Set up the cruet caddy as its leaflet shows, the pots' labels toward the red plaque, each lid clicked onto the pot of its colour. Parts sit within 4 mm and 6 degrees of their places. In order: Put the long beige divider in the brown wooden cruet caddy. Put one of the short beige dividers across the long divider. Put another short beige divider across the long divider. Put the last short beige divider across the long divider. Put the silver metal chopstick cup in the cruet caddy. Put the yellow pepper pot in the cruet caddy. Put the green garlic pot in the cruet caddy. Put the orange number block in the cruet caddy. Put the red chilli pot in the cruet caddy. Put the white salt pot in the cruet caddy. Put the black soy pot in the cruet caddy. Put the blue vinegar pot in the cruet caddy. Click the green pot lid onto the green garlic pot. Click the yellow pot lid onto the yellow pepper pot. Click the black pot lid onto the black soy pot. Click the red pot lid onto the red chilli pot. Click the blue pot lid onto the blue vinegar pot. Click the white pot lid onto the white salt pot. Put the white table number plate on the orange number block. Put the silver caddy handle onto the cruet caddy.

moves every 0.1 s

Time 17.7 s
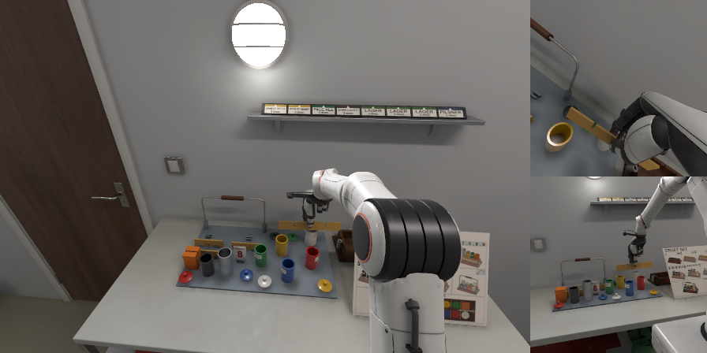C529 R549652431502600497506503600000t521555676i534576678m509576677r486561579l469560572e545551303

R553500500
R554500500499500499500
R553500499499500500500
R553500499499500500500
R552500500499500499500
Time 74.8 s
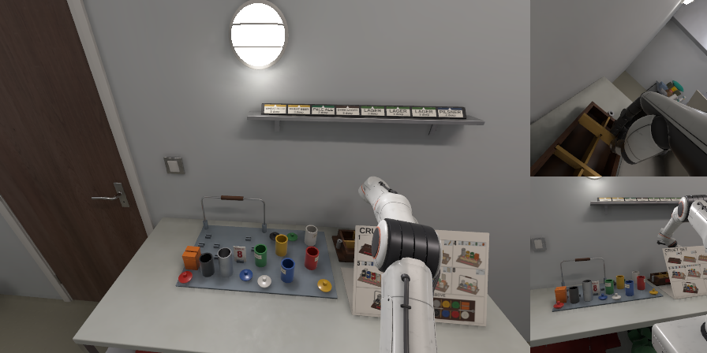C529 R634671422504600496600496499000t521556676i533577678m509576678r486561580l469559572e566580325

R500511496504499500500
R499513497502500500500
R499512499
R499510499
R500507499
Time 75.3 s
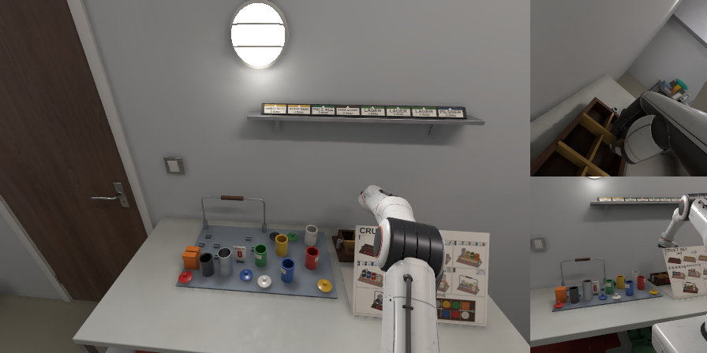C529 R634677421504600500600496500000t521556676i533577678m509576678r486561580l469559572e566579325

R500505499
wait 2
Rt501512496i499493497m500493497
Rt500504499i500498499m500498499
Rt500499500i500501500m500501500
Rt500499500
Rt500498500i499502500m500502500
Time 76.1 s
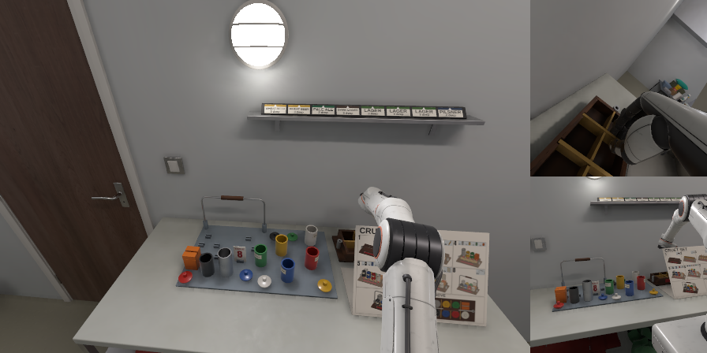C529 R634679421504600500600496500003t521554677i533578678m509578678r486561580l469559572e566580325

Rt500498500i500502500m500502500
Rt500494500i500506500m500507500r500499502l500499502
Rt500493500i500507500m500508500r500500505
Ri500506500r500497508l501497507
Rm500503500r500498505l501499505
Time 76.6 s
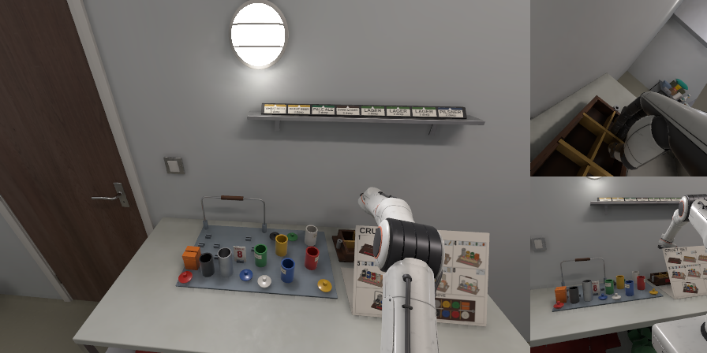C529 R634679421504600500600496500018t521547677i533586678m509586678r486560585l469557576e566580325

Ri501501500r500499503l501499503
Rr500498505l501498504
Rl501498504
Rr500498504
R499497499r500500503l500500502
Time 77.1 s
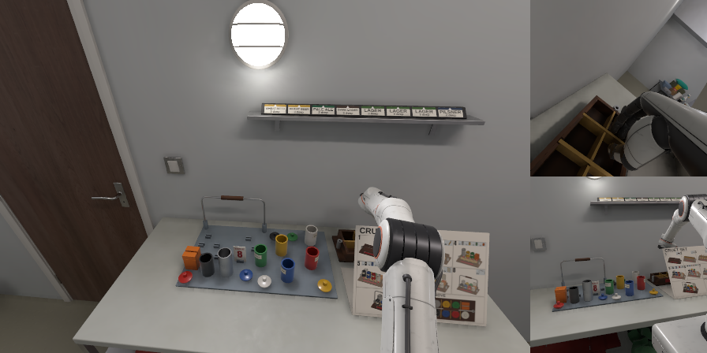C529 R634679421504600500600496500020t521546677i534587678m509587678r486557592l470555582e566580325

R499490499l500501502
R500482499
R500477499
R500478499
R500485499
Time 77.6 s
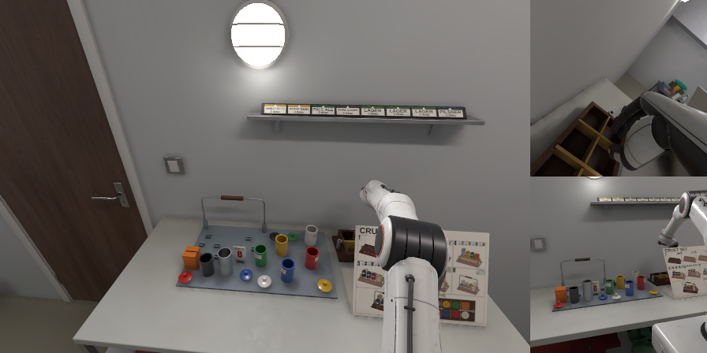C529 R634670421504600500600496500020t521546677i534587678m509587678r486557594l470555584e566576323

hold
R499499499
hold
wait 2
Rt501498500i500504501m500499499
R500499499t500486503i499519504m499490492
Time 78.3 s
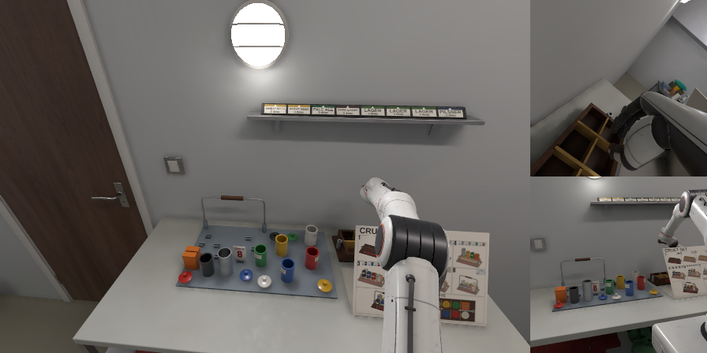C529 R634669421504600500600496500020t521545677i534588678m509587678r486557594l470555584e566576323

Rt500464504i496537504m498474466
Rt500453501i492549499m499478445
Rt501456496i494539495m501490445
Rt501472494i492524494m502499468
Rm501498487
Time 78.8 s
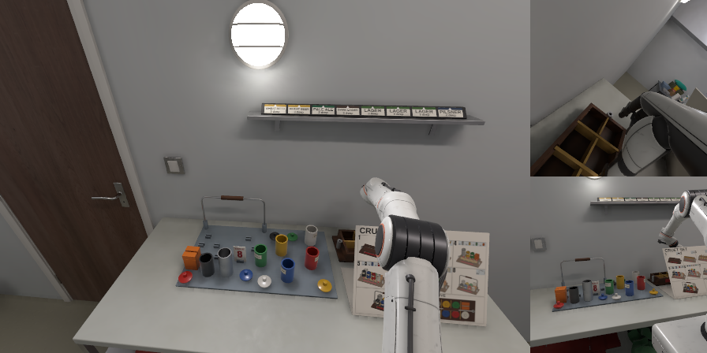C529 R634669421504600500600496500093t522489677i526645678m508562612r486557594l470555584e566576323

Rm500500493
hold
hold
hold
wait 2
R490497498501499500500t499510502i499490502
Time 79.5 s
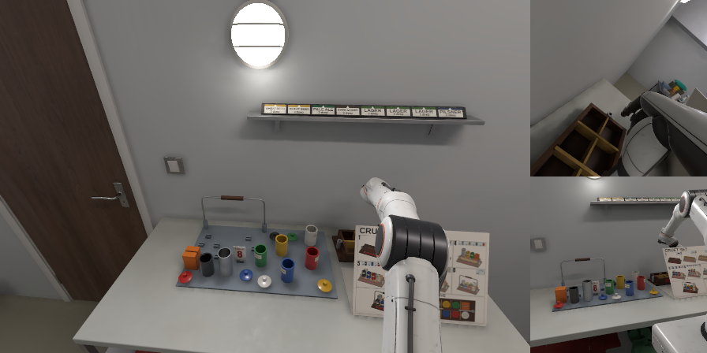C529 R634669421504600500600496500100t522484675i522649676m508562605r486557594l470555584e566576323

R480496498501498500500t499516502i499484502
R469494497500496500500t500517501i500483501
R463494497499495500500t500512500i500488500
R455492497500495500500t500511500i500489500
R450492496500494500500t500513500i500487500
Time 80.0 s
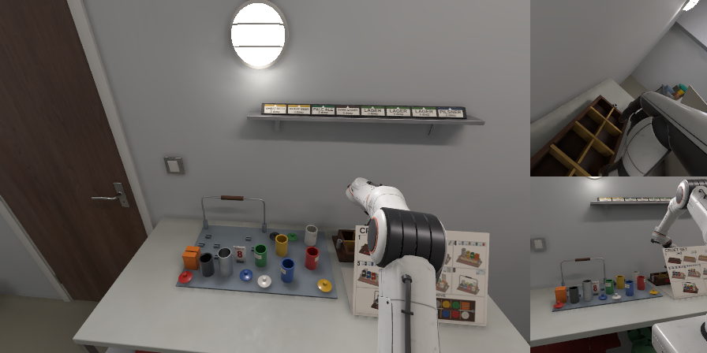C529 R616667421505600501600495507067t521506676i521626678m508562605r486557594l470555584e558567319

R447492496499493501500t500514500i500488500
R447493496499493501500t500511500i500488500
R448493496499493501500t500510500i500489500
R448492496500493502500t500508500i500495500
R447492496500494502500t500502500i500496500
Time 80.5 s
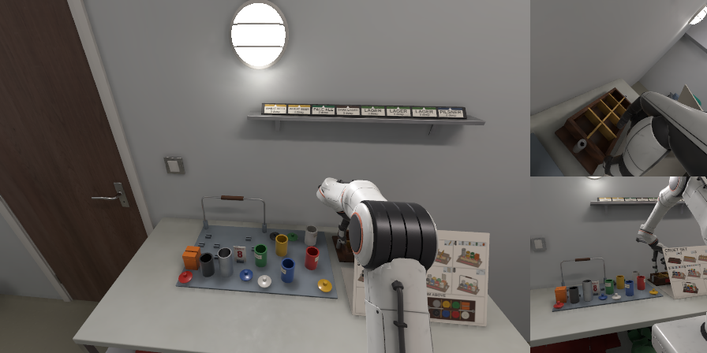C529 R588663419504600501598496520040t521524677i522608678m508562605r486557594l470555584e546558312

R446493495499494501500t500502500
R447493496499493501500t500502500i500495500m500500499r500500499
R447492497499493502500t500501500i500499500m501500500r499500500
R448493496499493502500t500501500
R447493496499493501500m500500501
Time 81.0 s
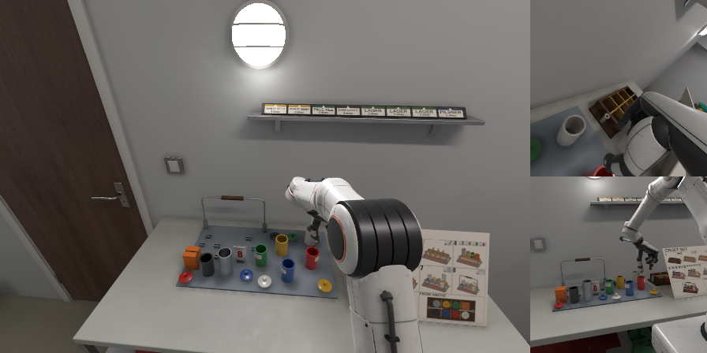C529 R558659417503600501595497532037t521526677i522606678m509562605r485557594l470555584e536554307

R448492496499493501500
R448493497500493502500r501500500
R448493497500493502500
R448493496499493501500
R448492496499493501500
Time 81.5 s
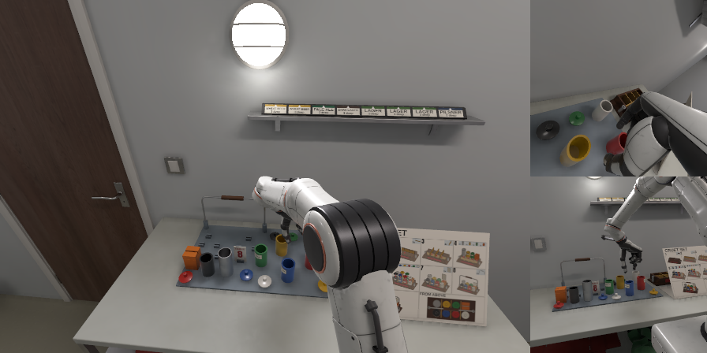C529 R529656416503600501590497545037t521526677i522606678m509562606r486557594l470555584e527553304

R447492496500493502500
R448492497500493502500
R449493497499493501500
R448493497499493501500
R449493496500493501500
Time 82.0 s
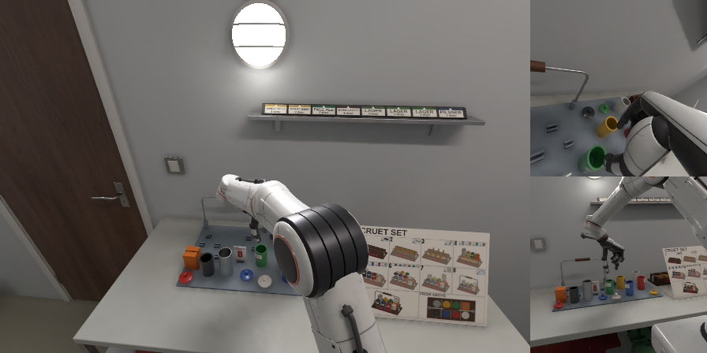C529 R500652414502600500583498556037t521526677i522606678m509562606r486557594l470555584e517555303

R449493495500493502500
R449494494500494502500
R450494491500494501500
R453496486499494501500
R462498481499494501500
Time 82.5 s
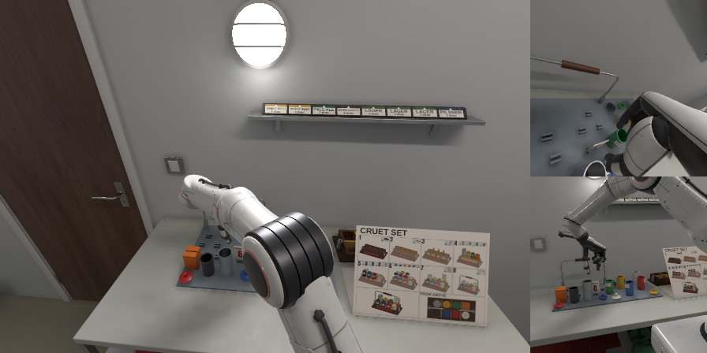C529 R472649410501600500576499565037t521526677i522606678m509562606r486557594l470555584e507559302

R471500478500496501500
R483501478500498501500
R491503478500499501500
R497505487500499501500
R500507494
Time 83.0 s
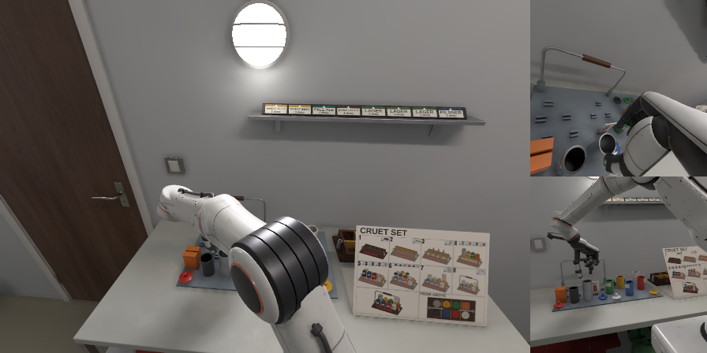C529 R462651400501600501573499568037t521526677i522606678m509562606r486557594l470555584e505557297

R501508499
R501505499
R501502499
hold
hold
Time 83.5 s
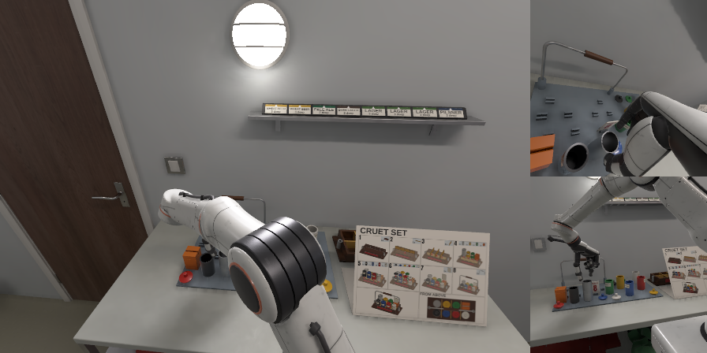C529 R462654399500600500573500569037t521526677i522606678m509562606r486557594l470555584e504558298

R501499499
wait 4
R502499498
hold
R502498499
hold
hold
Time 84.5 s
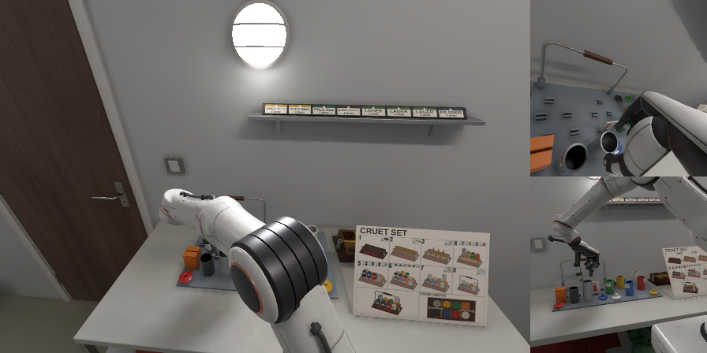C529 R462654399500600500573500569037t521526677i522606678m509562606r486557594l470555584e505557297

R501507500
R500514501
R500517501
R500515500
R501512499
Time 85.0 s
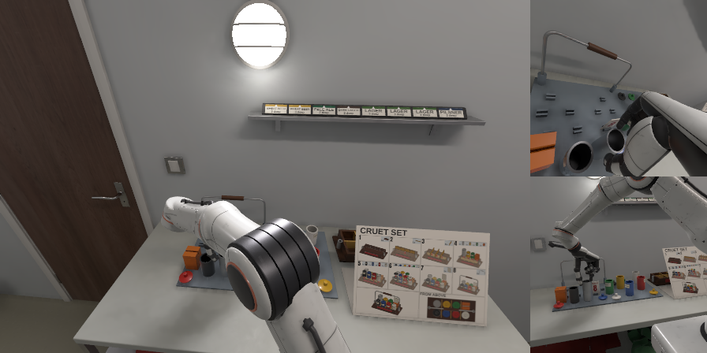C529 R462662400500600500573500569037t521526677i522606678m509562606r486557594l470555584e503560300

R501508499
hold
R501500498
hold
R501499499
Rt500503500i500497500
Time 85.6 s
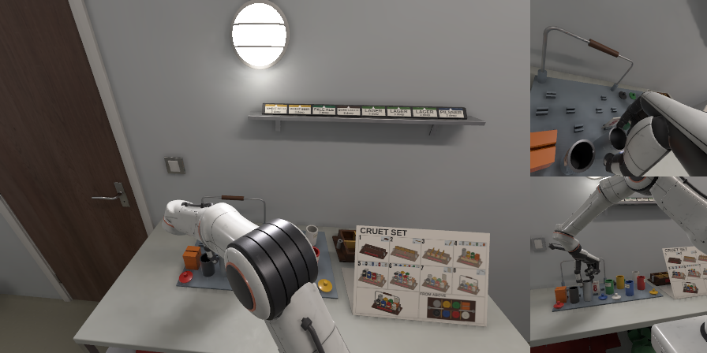C529 R462663400500600500573500569037t521526677i522606678m509562606r486557594l470555584e503560300

R501498499t500505500i500495500
R501498499t500505500
R501498499t500505500i500495500
Rt500504500i500495500
Rt500499500i500499500
Rt500505499i500494499m500500499r500500499l501500499
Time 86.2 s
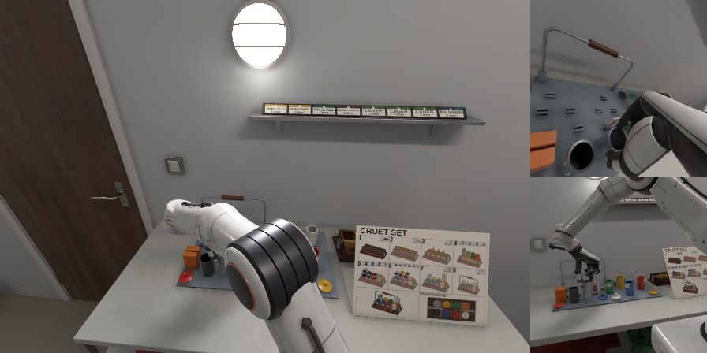C529 R462663400500600500573500569029t521531677i522601678m509562605r486557594l470555584e503560300

Rt501512497i501487497m500499495r500500496l501500496
Rt501518496i501482496
Rm500500495r500500496l501501496
Rt501518497i502483496m500500495r500500496l501501496
R501498499r500500496
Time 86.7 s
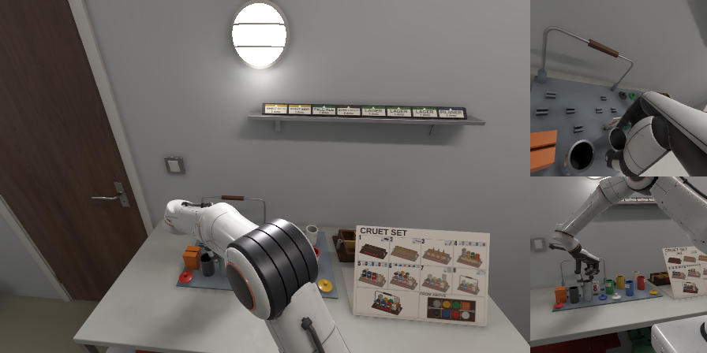C529 R462663400500600500573500569026t521533676i521600678m509561598r486557588l471556578e503560300

Rm500500496r500501496l500501497
Rm500500496r499501496l500501497
R501497499
R501491499t501517496m500500496r499501496l500501497
R501486499
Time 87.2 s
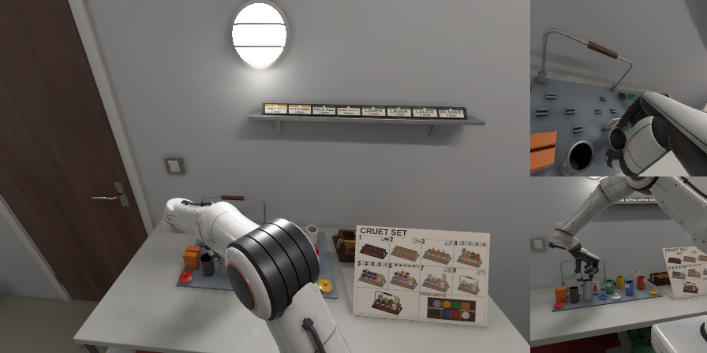C529 R462661400500600500573500569026t521533677i521600678m509561592r486558582l470558574e503560300

R501489499m500501497r500502498l500501498
R501496499
R501499499i502482496m500502498r500502499l500501499
hold
R501497498r499502499
R501490499
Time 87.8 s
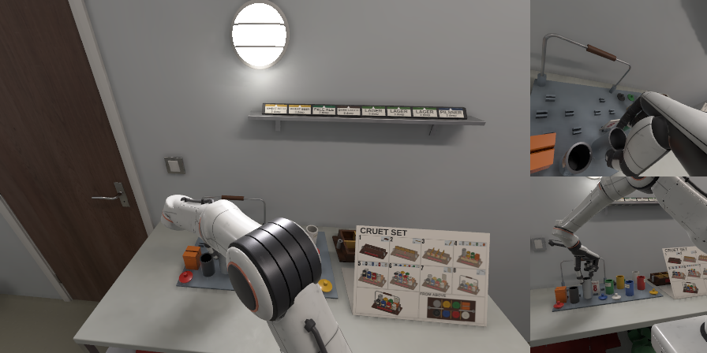C529 R462659400500600500573500569027t521533676i521600678m509564589r486560580l469560572e503559299

R502481499
R506471500
R511466502
R517467504
R523471506
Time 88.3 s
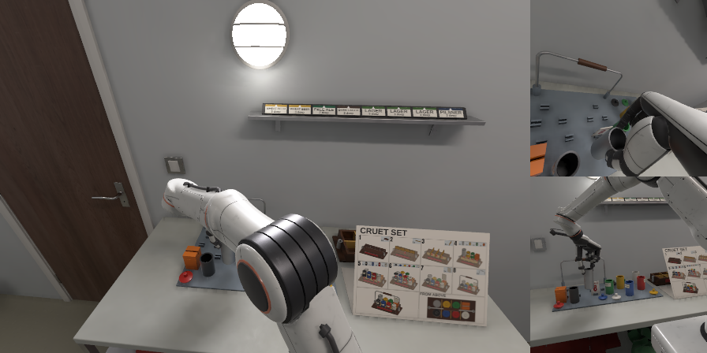C529 R466645401500600500573500569027t521533676i521600678m509564589r485561580l469560572e508555296

R531476508
R539481510
R545489512
R548495513
R549497513
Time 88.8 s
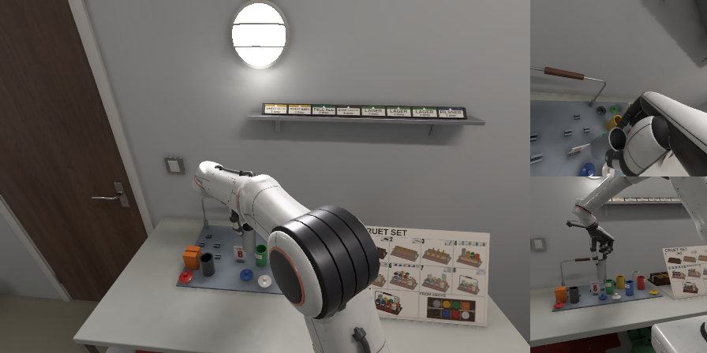C529 R487637408500600500573500569027t521533676i521600678m509564589r485561580l469560572e518550294

R550498513
R551499513
R550499513
R550499513
R550499513
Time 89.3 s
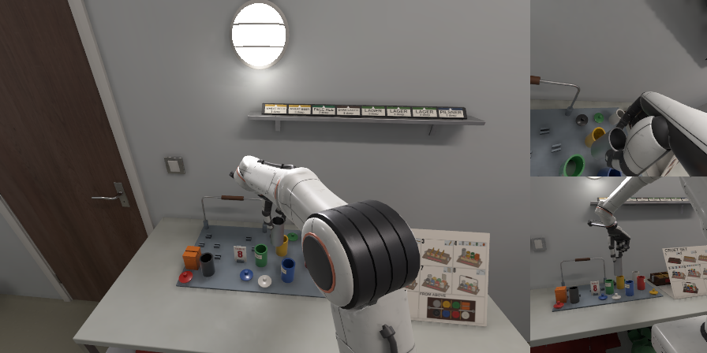C529 R514637416500600499573500569027t521533676i521600678m509564589r485561580l469560572e527547295

R551499513500500499500
R550499513
R550499513
R550499513
R550499513
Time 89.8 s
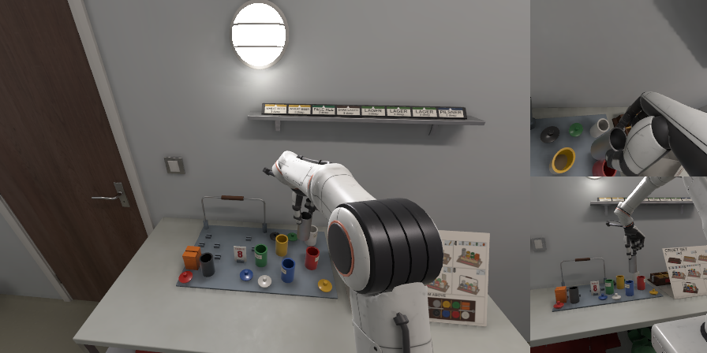C529 R542638424501600498573501569027t521533676i521600678m509564589r485561580l469560572e535548299

R550499514
R549499514
R549499513
R550499513
R550500513t500517496
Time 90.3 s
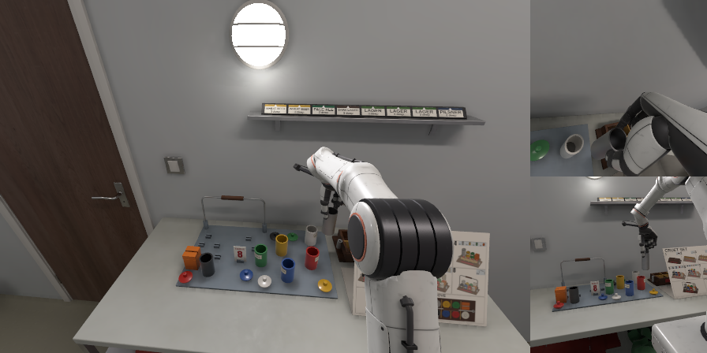C529 R569638432501600498573501569027t521533676i521600678m509564589r485561580l469560572e544552305

R548502513
R546504513
R538507511
R531510508
R519513505
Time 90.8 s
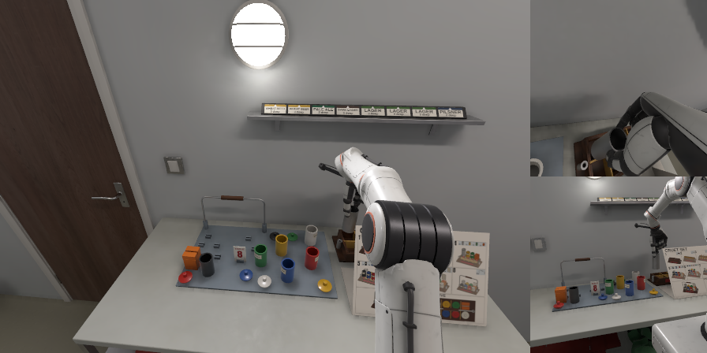C529 R591642438501600498573501569027t520533676i521600678m509564589r485561580l469560572e552559312

R511513502
R504512500
R501509499
R500508499
R500505499501500499500
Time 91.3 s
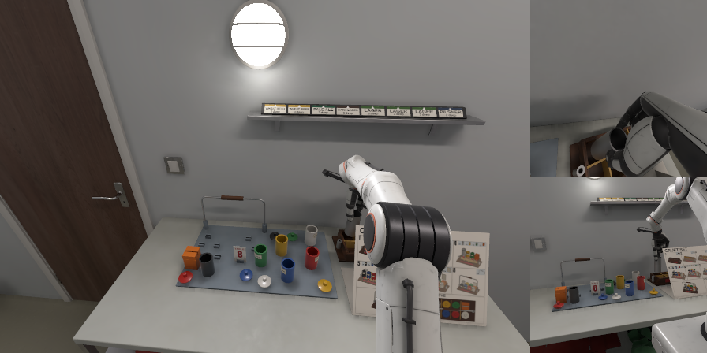C529 R595648439501600499573500569027t520533676i521600678m509564589r485561580l469560572e554561314

hold
R499500499
hold
hold
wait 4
R499499499
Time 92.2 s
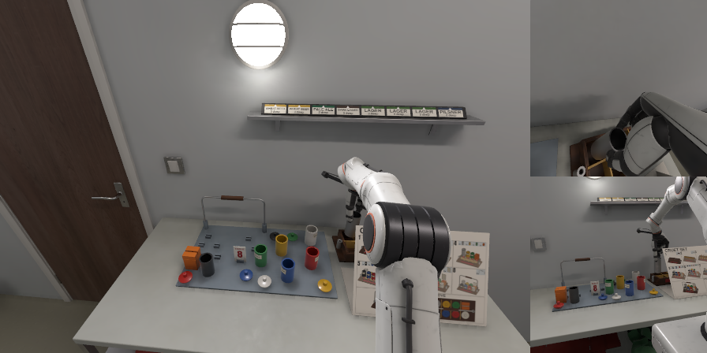C529 R594649439502600500573499569027t520533676i521600678m509564589r485561580l469560572e554561314

hold
hold
hold
R500502499
R500506499
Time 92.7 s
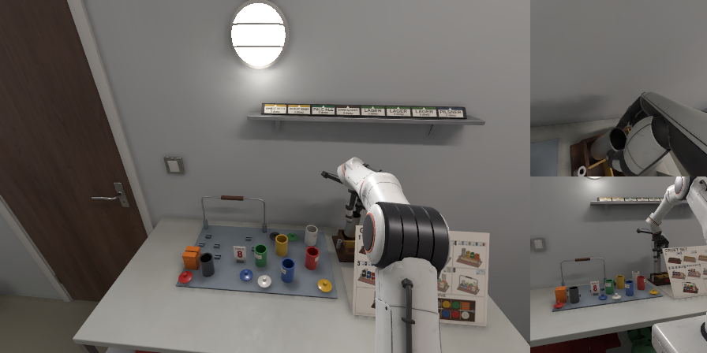C529 R594650439502600500573499569027t520533676i521600678m509564589r485561580l469560572e554561314

R500507498
R500506498
R501506499
R501508499
R500511499
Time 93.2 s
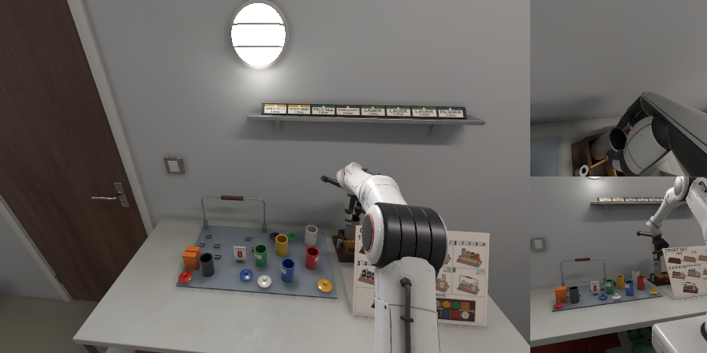C529 R594654439502600499573499569027t520533676i521600678m509564589r485561580l469560572e554562315

R500513499
R500513499
R500511499
R500508499
R500505499
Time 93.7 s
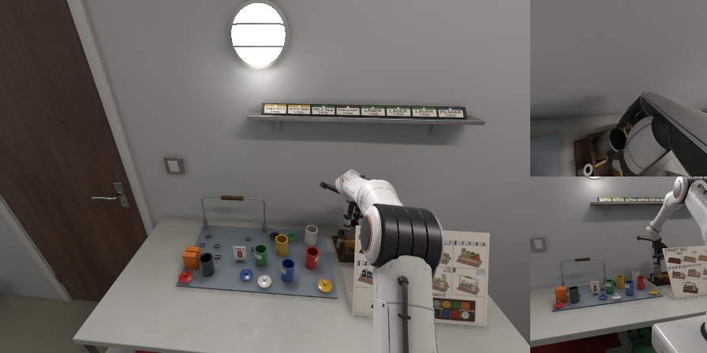C529 R594661439502600499573499569027t520533676i521600678m509564589r485561580l469560572e554564317

R500502499
R500501499
hold
hold
R500500499500501501500t502513498i502487498
Rt501504499i501495499
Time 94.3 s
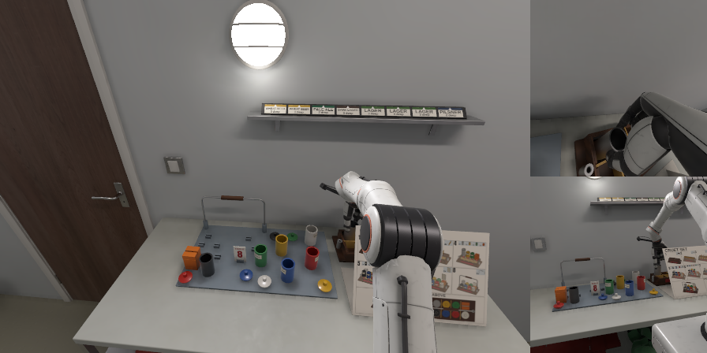C529 R594662439501600500573499568027t520533676i521600678m509564589r485561580l469560572e554565317

R500500499500500500500t500499500i500501500
Rt500499500i500501500
Rt500498500i500502500
Rt500498500i500502500
Rt500495500i500505500m500499503r500499502l500499502
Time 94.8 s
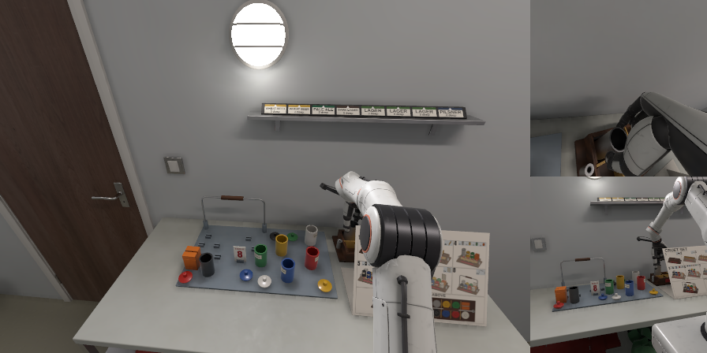C529 R594663439501600499573499568032t520530676i521603678m509564589r485561580l469560572e554565317

Rt501496500m500499508r500498506l500500504
Rm500497510r500498505l500498504
Rm500499510r500498509l501497508
Rm500500508l501498505
Rm500501506r500499507l501500504
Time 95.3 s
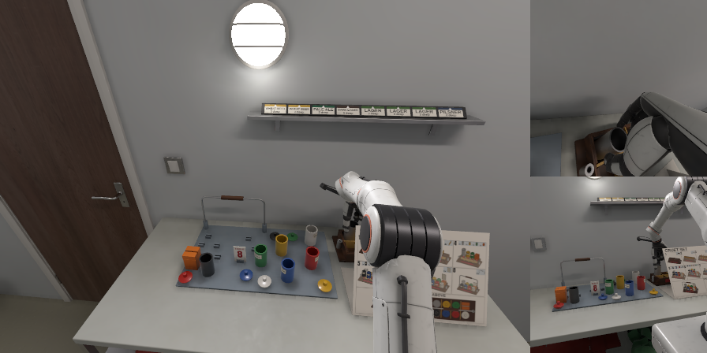C529 R594662439501600499573499568036t521527676i521607678m509562603r486558591l469556581e554565317

R500497498r500500503l501500502
R500490498r500500502l501500502
R499482499
R497480499500498500500l500499502
R494484498500495500500
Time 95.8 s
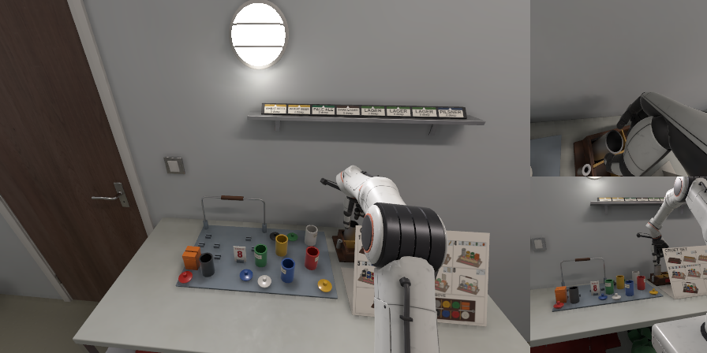C529 R593656439502600500571499570037t521527676i521607678m509562605r486557593l469556584e554563315

R491489497500492500500l501499501
R487491497500489500500
R483493496500486501500
R481495495500484501500
R480497494500483501500
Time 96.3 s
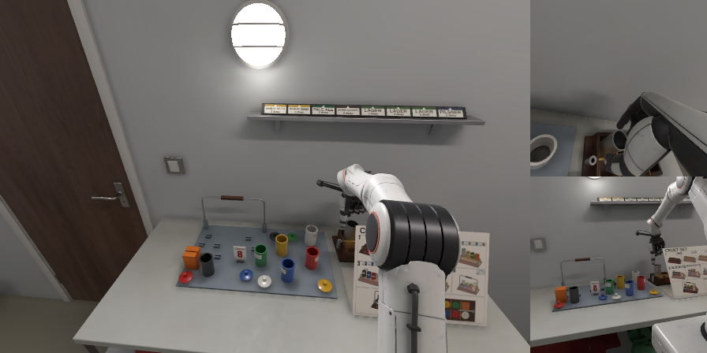C529 R585652437502600500552499586037t521527676i521607678m509562605r486557594l470555584e553558310

R478499495501482501500
R478500495501482501500
R478499494500482502500
R478499494500482502500
R478499495500482502500
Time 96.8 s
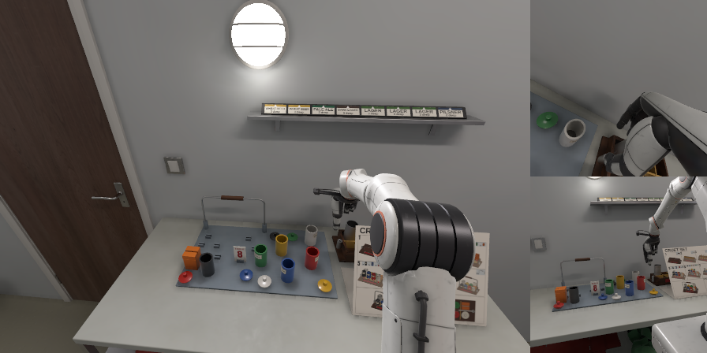C529 R573653435502600500520499598037t521527676i521607678m509562605r486557594l470555584e552554306

R478500495500482502500
R478500495500481502500
R478500495500481502500
R478500495500482502500
R477500494500482502500
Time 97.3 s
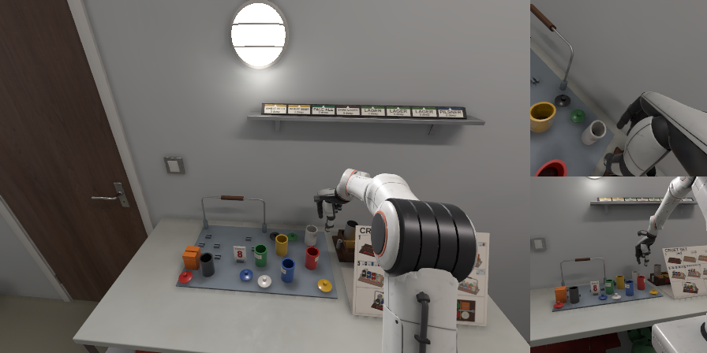C529 R561653433502600500485500599037t521527676i521607678m509562605r486557594l470555584e552553305

R477500494500482502500
R478500495500481502500
R478500495500481502500
R477500495500482502500
R478499495500482501500
